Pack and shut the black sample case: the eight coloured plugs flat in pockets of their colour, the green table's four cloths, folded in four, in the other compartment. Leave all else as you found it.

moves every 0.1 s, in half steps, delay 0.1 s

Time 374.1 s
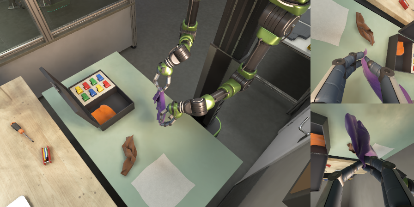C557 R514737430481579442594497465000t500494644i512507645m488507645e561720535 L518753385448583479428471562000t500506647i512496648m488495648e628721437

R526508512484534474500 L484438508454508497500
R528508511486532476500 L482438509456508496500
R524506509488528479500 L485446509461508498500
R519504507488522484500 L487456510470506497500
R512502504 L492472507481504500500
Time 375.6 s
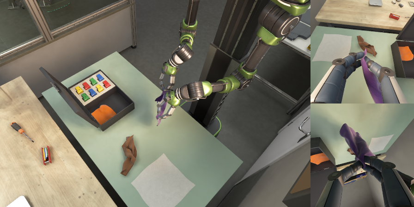C557 R520739432480575437577472443000t500494644i512507645m488507645e561720537 L513737386447571453433499574000t500506647i512496648m488495648e628721438

hold
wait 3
R504500502 L500498504
R507508508 L494500509
R512520512503500501500 L486504515503500501500
R520536518505498501500 L473510525503502501500
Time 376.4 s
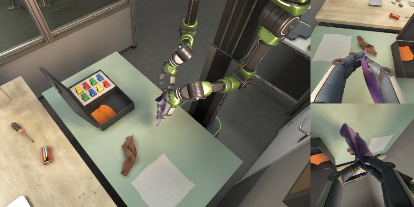C557 R521739433480575437577472443000t500494644i512507645m488507645e561720538 L513738387447571453433499574000t500506647i512496648m488495648e628721438

R527548521505496501500 L466516532505502501500
R531558524508496502500 L463522536507504503500
R532562523510494501500 L468528531508504505500
R533564515511494498500 L477532521509504504500
R533566508514494496500 L491538508512504504500
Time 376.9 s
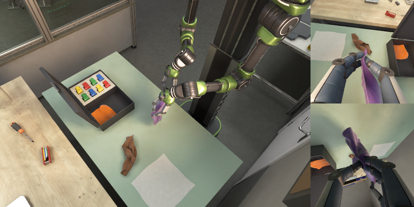C557 R527751437481578441579476444000t500494644i512507645m488507645e561718544 L505743393445572457434495575000t500507647i512496648m488495648e625721437

R532566502515494493500 L503546498514506503500
R531568497517494490500 L512552488516506504500
R534566494517494490500 L517558482516506504500
R534564491519494489500 L520562479518506503500
R535562488519494489500 L523564477518506503500
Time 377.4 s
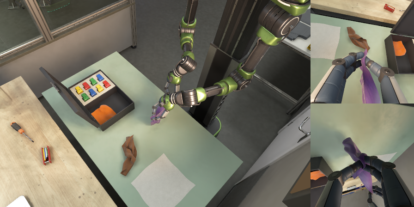C557 R532764436488585448580477444000t500494644i512507646m488507645e560719542 L507752392442575467437486577000t500507647i512496648m488495648e626721437

R533560485519494489500 L524564474518506503500
R534560482517496490500 L525564471515506502500
R534558479515498491500 L526562470515506502500
R535556477515498491500 L529560466513506502500
R537554476514498492500 L530558465513504502500
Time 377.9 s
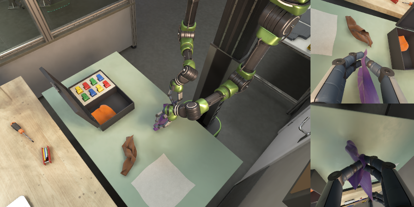C557 R539776432495591458580478444000t500494644i512507646m488507645e559720533 L511766387440577479441476577000t500507647i512496648m488495648e625721436

R537550476514498492500 L532556464512504500500
R538548474512498493500 L533554461512504500500
R538546474512498493500 L535552460510504501500
R538544474512498493500 L533552459510504501500
R538542474512498493500 L535552458510504501500
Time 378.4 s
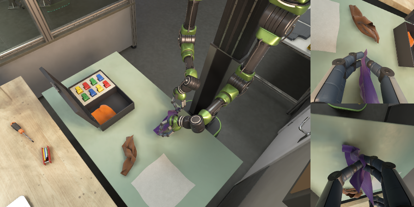C557 R546786427500594466579479443000t500494644i512507646m488507645e558721522 L518778380439578487443469576000t500506647i512496648m488495648e623720432

R538538470512498493500 L536552459512504500500
R537536468 L538552463512504500500
R537534468507500496500 L537552461512504500500
R537534468505500497500 L537552461512504500500
R536532467505500497500 L537552461510504501500
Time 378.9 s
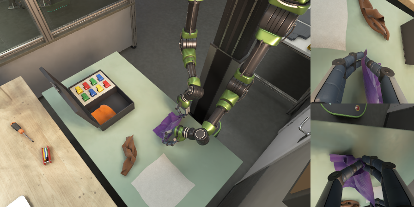C557 R553795420504596472579480442000t500494644i512507646m488507645e559720511 L525789371438579495446462575000t500506647i512496648m488495648e619719424

R535530465506500499500 L539548460509502499500
R537526464506500499500 L541546459509502499500
R539522460 L541542456509502499500
R542518458 L543536455
R538512463502498499500 L539526460504502500500
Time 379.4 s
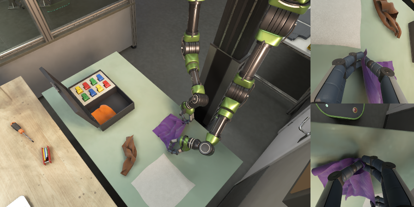C557 R561801412505597476579481441000t500494644i512507646m488507645e561718499 L533799363438578502447457573000t500506647i512496648m488495648e615714412

R531508470 L532516469
R520504483 L520508483
R510500494 L510502494
hold
hold
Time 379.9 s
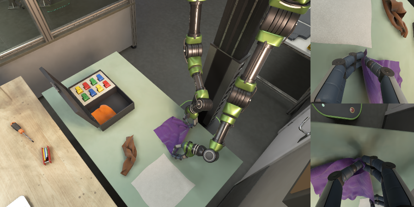C557 R566802407505597477579482441000t500494644i512507646m488507645e564715490 L538802357438578503448456573000t500506647i512496648m488495648e612710401

hold
hold
R501500502
hold
L498496504
L498494504
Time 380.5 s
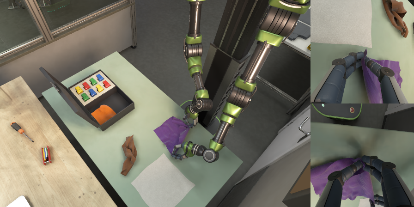C557 R566802407505597477579482441000t500494644i512507646m488507645e564715490 L538802357438579503448456573000t500506647i512496648m488495648e612710401

hold
L499496503
hold
hold
R499502503
R499504503t500499500i500500499m500501500
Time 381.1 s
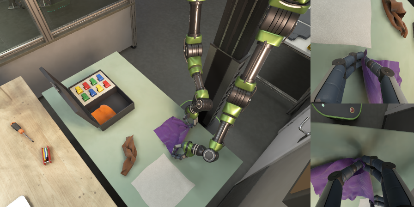C557 R566802407505597477579482441000t500494644i512507646m488507645e564715490 L538802357438579503448456573000t500506647i512496648m488495648e612710401

R499504503t500491501i500507500m500508501
Rt500487502i500511501m500512502
Ri500511501m500510501
Rt500493501i500507501
Rt500497500
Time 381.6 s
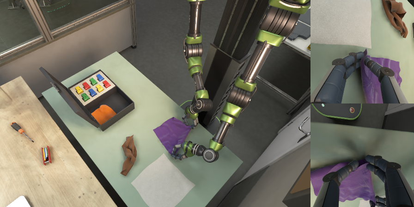C557 R566803407506597477579482441019t500482646i512517646m488517647e564715490 L538802357438579503448456573000t500506647i512496648m488495648e612710401

Rt500498500i500502500m500502500
R503496505
R507490508
R513476513
R514460515t500497500i500503500m500503500
R509446511503500501500
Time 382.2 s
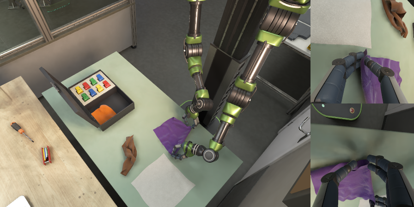C557 R567802408505597477579482441024t500479646i512520646m488520647e564715491 L538802357438579503448456573000t500506647i512496648m488495648e612710401

R498438501505502501500m500503500
R480440491
R467448485505500501500
R471464487503500501500
R481480493
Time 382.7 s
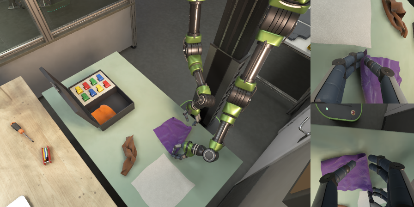C557 R565791407505598479579484441029t500476646i512522646m488523647e563716492 L538802357438579503448456573000t500506647i512496648m488495648e612710401

hold
hold
hold
hold
R499500503 L498498504 B500501500
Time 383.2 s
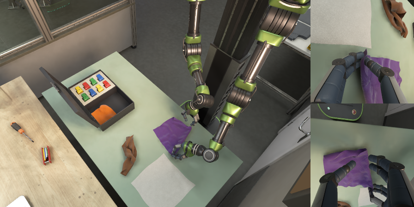C557 R563788406505598480579484440030t500476646i512523646m488523647e563716491 L538802357438579503448456573000t500506647i512496648m488495648e612710401

R496500505 L494498506 B499502500
R494500509 L491498508 B499504500
R488498512 L490498511 B499506500
R486498515 L488496514 B499508500
R482500516 L484498517 B498509500
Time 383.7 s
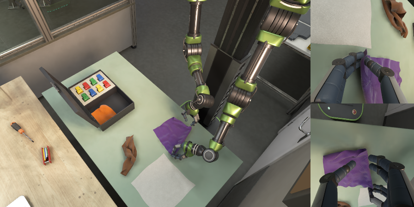C557 R563788406505598480579484440030t500476646i512523646m488523647e564716491 L537802357438579503448456573000t500506647i512496648m488495648e613710401

R480500517 L481498519 B498510501
R476500519 L476498522 B497512501
R474498523 L474498523 B497513500
R471498525 L471498525 B497514500
R469498526 L469496526 B498515500
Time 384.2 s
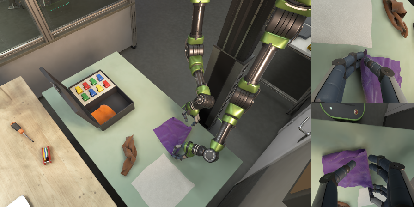C557 R564789406505598480579484441030t500476646i512523646m488523647e567717491 L538802357438579503448456573000t500506647i512496648m488495648e617711400

R466498525 L466498525 B497516501
R464500526 L464498526 B497516500
R464500529 L465498528 B496516500
R465498531 L465496531 B497517500
R465498531 L465496531 B497517501
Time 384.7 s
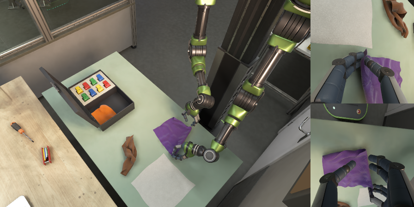C557 R564789406505598480579484441030t500476646i512523646m488523647e572719492 L538802357438579503448456573000t500506647i512496648m488495648e621711397

R464498529 L464496529 B497517501
R464500526 L463498527 B496516500
R465500528 L464498529 B497516500
R467500527 L467498527 B497515500
R467500527 L470498528 B497514501
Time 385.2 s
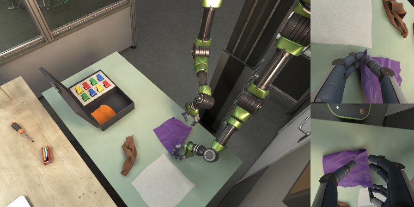C557 R564788406505598480579484441030t500476646i512523646m488523647e577720492 L538801357438579503447456573000t500506647i512496648m488495648e625711394

R471500525 L471498525 B497513501
R474498523 L472498524 B498513500
R476498522 L475498520 B498511500
R478500518 L478498518 B498510500
R480498517 L482498516500502500500 B498508501
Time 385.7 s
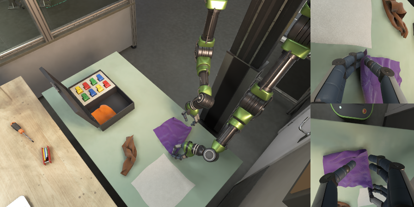C557 R563789406505598480579484441030t500476646i512523646m488523647e582720492 L538802357438579503447456573000t500506647i512496648m488495648e628710390

R483498515 L485496514 B499507500
R488498512 L488496512 B499505500
R492500510 L492498510 B499503500
L495498508
hold
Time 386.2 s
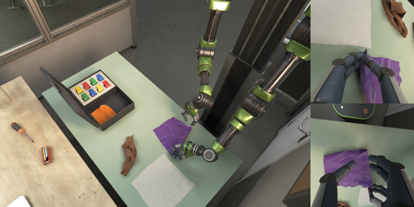C557 R563788406505598480579484441030t500476646i512523646m488523647e585721493 L537802357438579503448456573000t500506647i512496648m488495648e628709388

hold
hold
hold
hold
R491498501503500501500t500505500i500495500m500495500
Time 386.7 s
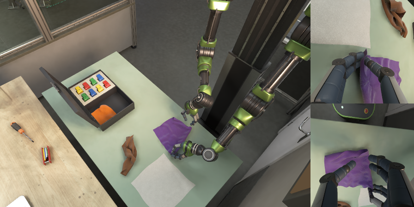C557 R563789407505598480579484441030t500476646i512523646m488523647e585721493 L537801358438579503448456573000t500506647i512496648m488495648e628709389

R478500499504498502500
R459502494507496503500t500505500m500495500
R446506493509496504500t500503499m500498499
R438510491514496503500t500507497i500495498m500495498
R437516492516494504500t500502500i500499500m500498500
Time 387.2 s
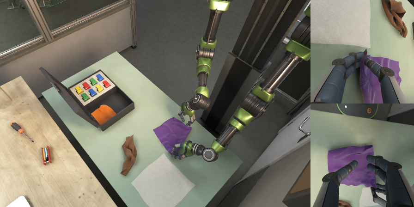C557 R556789406504599484580488442018t500482645i512518646m488518646e584720490 L537801358438579503448456573000t500506647i512496648m488495648e628709389

R438526491516492504500t500505498i500496499m500496499
R446536493518492506500t500508497i500494498m500494498
R461548493518492506500t500497501i500501501m500501501
R475554497516494507500
R488552500
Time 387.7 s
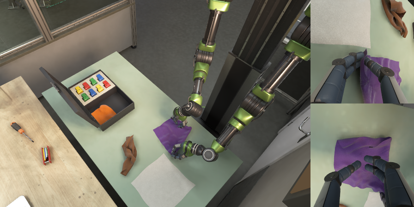C557 R545796404501600496583497445010t500487644i512514646m488514645e580718479 L537802358438579503448456573000t500506647i512496648m488495648e628709389

R496542500
R501526502
R501512502500500500500
hold
hold
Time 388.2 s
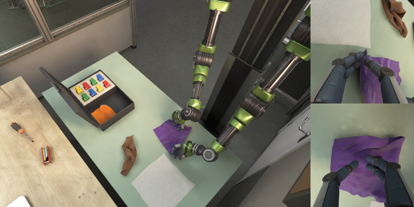C557 R544803404500600500584500446017t500483645i512516647m488516647e579716473 L537802358438579503448456573000t500506647i512496648m488495648e628709389

hold
hold
hold
hold
R498498501
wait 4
R503506501
R504512500
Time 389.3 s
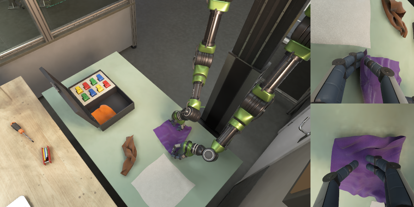C557 R544803404500600500584500446017t500483645i512516647m488516647e579716473 L537802358438579503448456573000t500506647i512496648m488495648e628709389

R504516500
R503514501
hold
hold
hold
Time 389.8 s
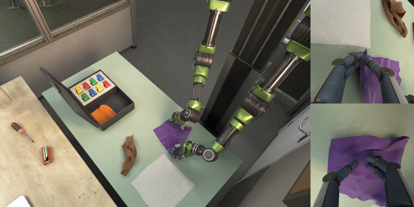C557 R544806404500600500584500446017t500483645i512516647m488516647e579716471 L537802358438579503448456573000t500506647i512496648m488495648e628709389

R503500501t500496500i500504500m500504500
R506500499i500506500m500506500
R508500498t500494500i500509500m500509500
R510500497i500508500m500508500
R510500497t500494500i500510500m500510500
R510500497i500509500m500509500
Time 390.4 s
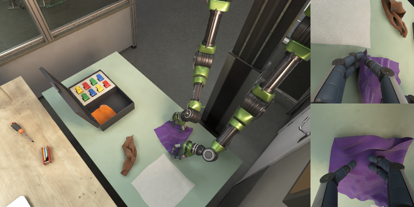C557 R545806403500600500584500446031t500476645i512524646m488524646e579715471 L537802358438579503448456573000t500506647i512496648m488495648e628709389

R510500497t500494500i500511500m500511500
R510500497t500495500i500509500m500510500
R510500497t500494500i500510500m500510500
R510500497t500494500i500509500m500509500
R510500497t500494500i500508500m500508500
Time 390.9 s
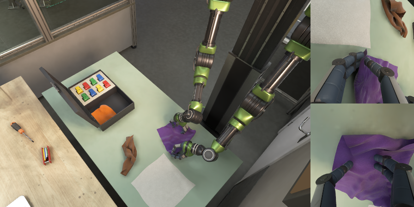C557 R547806402500600500584500446050t500469645i512536646m488536646e579715470 L537801358438579503448456573000t500506647i512496648m488495648e628709389

R510500497t500493500i500508500m500508500
R510500497t500494500i500507500m500507500
R510500497t500493500i500507500m500508500
R510498497t500494500i500506500
R510498497t500493500i500506500m500507500
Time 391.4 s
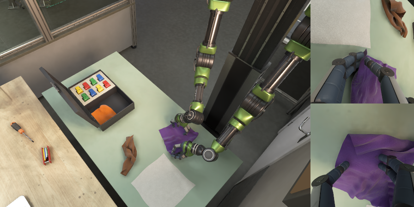C557 R549806401500600500584500446072t500458645i512547646m488548646e579715469 L537802358438579503448456573000t500506647i512496648m488495648e628709389

R510498497
R510500497t500494500i500504500m500504500
R510500497i500500501m500499500
R510500497t500494500i500501500m500500501
R510498497t500495500i500501500m500501500
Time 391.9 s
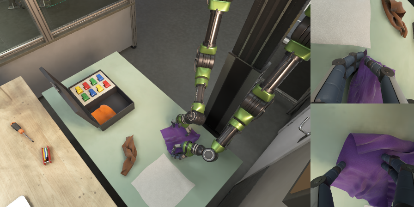C557 R550806400500600500584500446085t500451645i512552646m488553646e580715468 L537802358438579503448456573000t500506647i512496648m488495648e628709389

R510500497t500495500i500503500m500502500
R510500497t500495500i500506500m500506500
R510500497i500504500
R510500497t500494500i500507500m500509500
R511500498
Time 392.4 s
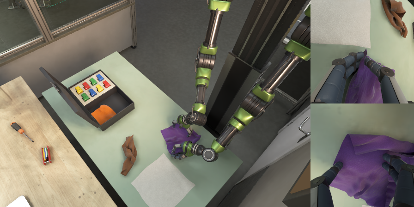C557 R552806399500600500584500446095t500444646i512556646m488556647e580714467 L537802358438579503448456573000t500506647i512496648m488495648e628709389

R510498497t500493500i500509500m500510500
R510498497i500507500
R510498497t500494500i500509500m500509499
R510498497t500495500i500504500m500502500
R510498497t500494500i500502500m500501500
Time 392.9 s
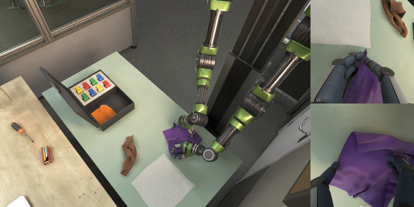C557 R554806398500600500584500446116t500435646i512567646m488569646e581714466 L537802358438579503448456573000t500506647i512496648m488495648e628709389

R510498497t500494500i500502500m500501500
R510498497t500494500i500504500m500503500
R508500498i500503500
R506500499
hold
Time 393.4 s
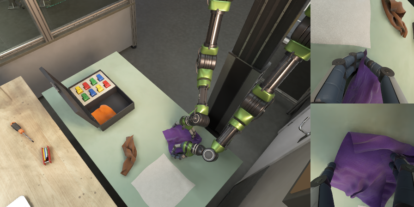C557 R556806397500600500584500446126t500426645i512573646m488572646e581713465 L537802358438579503448456573000t500506647i512496648m488495648e628709389

hold
hold
R499484503500498500500t500499500i500501500m500501500
R499470503500494500500
R501452502500488500500
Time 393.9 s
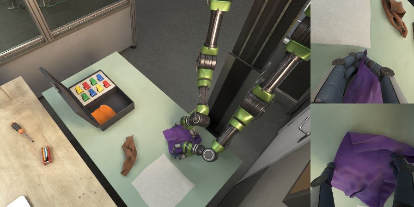C557 R556805396500600500584500446126t500425645i512574646m488573646e581713465 L537802358438579503448456573000t500506647i512496648m488495648e628709389

R502442503500482500500t500504500i500495500m500495500
R504446507500472500500t500512500i500487500m500487500
R504460511500464500500t500512500i500488500m500487500
R506474517500458500500t500511500i500488500m500488500
R508480521500456500500t500511500i500488500m500488500
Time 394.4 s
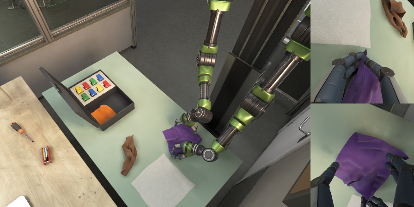C557 R556796397500600500592500461108t500436646i512562647m488561646e583716472 L537802358438579504448456573000t500506647i512496648m488495648e628709389

R510484524500454500500t500511500i500488500m500488500
R511488526498454501500t500511500i500488500m500488500
R510494524498454501500t500511500i500488500m500488500
R509498523498454501500t500511500i500488500m500488500
R505500520500454500500t500511500i500488500m500488500
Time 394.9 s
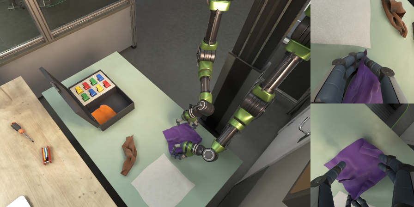C557 R558793401500600500600500493073t500453646i512544647m488543646e584719483 L537801358438579503448456573000t500506647i512496648m488495648e628709389

R502504520500454500500t500511500i500488500m500488500
R501508521500454500500t500512500i500488500m500488500
R501510521500456500500t500512500i500488500m500489500
R501510518500462500500t500511500i500495500m500495500
R499508514498470501500t500506499i500495500m500496500
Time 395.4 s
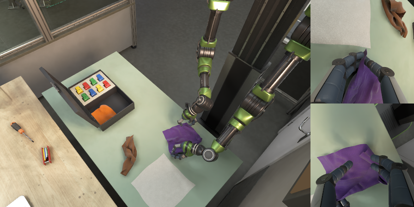C557 R559795405500600500597500524039t500470646i512526647m488526647e585721493 L537801358438579503448456573000t500506647i512496648m488495648e628709389

R501506509498482501500t500503499
Rt500507498i500493499m500494499
Rt500502500i500499500m500499500
Rt500500501
hold
hold
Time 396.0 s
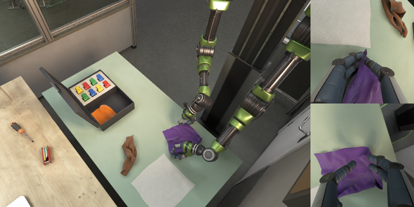C557 R559796406500600500594500535029t500476646i512522647m488523646e586721496 L537802358438579503448456573000t500506647i512496648m488495648e628709389

R500498507499504494500
R498498513497510488500
R494498520497520479500
R494500525497526472500
R492502528496530467500
R493502527494532464500
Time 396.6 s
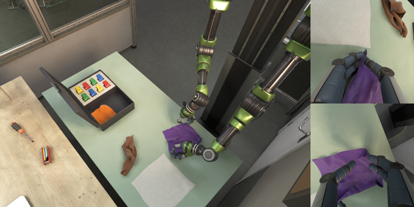C557 R558796409509600498596492526030t500476646i512522647m488523646e585721498 L537801358438579503448456573000t500506647i512496648m488495648e628709389

R494502525494532464500
R494504520494534464500
R494504518495534465500
R495506515495534465500
R496506512497532464500
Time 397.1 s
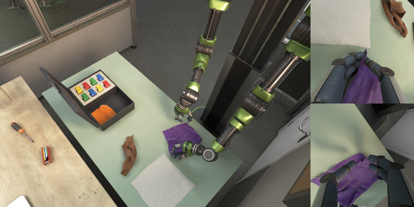C557 R557796413533594489594468505030t500476646i512523647m488523646e585721499 L537801358438579503448456573000t500506647i512496648m488495648e628709389

R497506507496530463500
R496510505500528461500
R497514502501526460500
R496516498504526460500
R495518496504526460500
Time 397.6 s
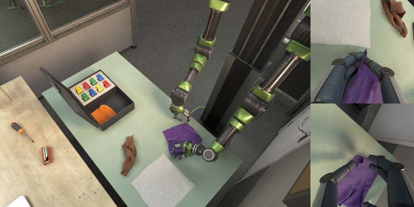C557 R557798414553582479582444487030t500476646i512523647m488523646e583721496 L537801358438579503448456573000t500506647i512496648m488495648e628709389

R497516495505522466500
R498514497504516472500
hold
R500504500502504492500
hold
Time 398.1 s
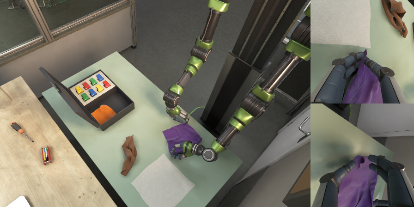C557 R556801413567569472564427475030t500476646i512523647m488523646e578720490 L537802358438579503448456573000t500506647i512496648m488495648e628709389

R501500502500502500500
hold
hold
R506498499
R512498497
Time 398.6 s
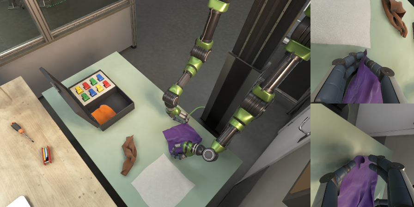C557 R556801413567568472563427474030t500476646i512523647m488523646e577720490 L537801358438579503448456573000t500506647i512496648m488495648e628709389

R522498494
R527498491
R532498488
R534498487
R535500488
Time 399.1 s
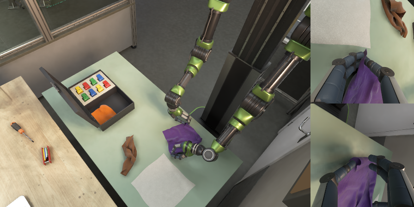C557 R561801411567568472563427473030t500476646i512523647m488523646e579720490 L537801358438579503448456573000t500506647i512496648m488495648e628709389

R535500488
R529500490
R524498493
R514498496
hold
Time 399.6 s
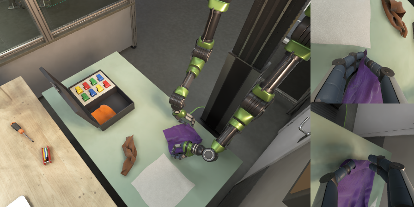C557 R566801409567568472563427473030t500476646i512523647m488523646e580720490 L537802358438579503448456573000t500506647i512496648m488495648e628709389

hold
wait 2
R500500500t500503500i500497500m500497500
R497502499t500504499i500498500m500498500
R496502500t500504500i500497500m500497500
R495504499t500506500i500495500m500495500
